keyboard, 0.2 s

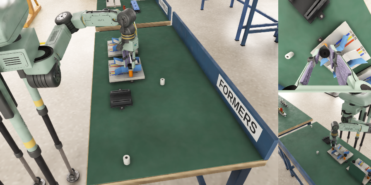R -69 590 977, 0 100 0, -82 0 57, 29. Base. Camera 687, -2 63 78, 100 4 0

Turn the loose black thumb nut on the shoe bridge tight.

> e22 x5
